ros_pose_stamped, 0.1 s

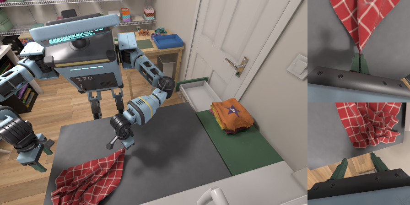R 578 -192 922, 11 0 -99, 99 -1 11, 70. L 536 153 828, 1 0 -100, -89 -46 0, 3. Base. Camera 917 217 1553, -67 15 -73, 22 98 0
right_pose: {position: {x: 0.5783, y: -0.1916, z: 0.9225}, orientation: {x: 0.710, y: 0.702, z: 0.039, w: 0.038}}
right_gripper: {position: 0.0696}
left_pose: {position: {x: 0.5362, y: 0.1529, z: 0.8279}, orientation: {x: 0.854, y: -0.520, z: 0.003, w: 0.000}}
left_gripper: {position: 0.0028}
base: {forward: 0.0000, left: 0.0000, turn_left: 0.000}

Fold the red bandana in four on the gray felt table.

right_pose: {position: {x: 0.5786, y: -0.1807, z: 0.9195}, orientation: {x: 0.710, y: 0.702, z: 0.034, w: 0.037}}
left_pose: {position: {x: 0.5246, y: 0.1786, z: 0.8269}, orientation: {x: 0.845, y: -0.535, z: -0.001, w: -0.002}}
left_gripper: {position: 0.0052}
base: {forward: 0.0001, left: -0.0002, turn_left: 0.000}
